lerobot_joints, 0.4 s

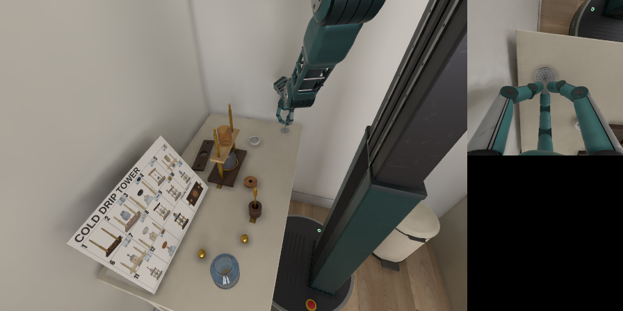R joints 67 25 51 -35 -51 -120, 217 -454 779, 0 0 -100, 36 93 0, 9, tips 0 -13 152, 11 6 152, -10 6 152. Torso joints 768. Base. Camera 94 513 1474, 30 -65 -70, -93 -36 -7
{"j1.pos": 67.4, "j2.pos": 24.8, "j3.pos": 51.4, "j4.pos": -34.9, "j5.pos": -50.7, "j6.pos": -119.6, "grip.pos": 6, "thumb_x.pos": 0.0, "thumb_y.pos": -12.8, "thumb_z.pos": 152.3, "index_x.pos": 11.2, "index_y.pos": 6.5, "index_z.pos": 152.3, "middle_x.pos": -10.5, "middle_y.pos": 6.0, "middle_z.pos": 152.3, "t1.pos": 767.6, "forward.pos": 0.0, "left.pos": 0.0, "turn_left.pos": 0.0}

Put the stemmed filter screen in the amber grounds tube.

{"j1.pos": 67.2, "j2.pos": 23.2, "j3.pos": 57.8, "j4.pos": -33.0, "j5.pos": -54.7, "j6.pos": -122.7, "grip.pos": 0, "thumb_x.pos": 0.0, "thumb_y.pos": -4.5, "thumb_z.pos": 148.2, "index_x.pos": 0.8, "index_y.pos": 0.8, "index_z.pos": 146.2, "middle_x.pos": 0.0, "middle_y.pos": 0.4, "middle_z.pos": 146.2, "t1.pos": 767.7, "forward.pos": -0.1, "left.pos": 0.0, "turn_left.pos": 0.0}
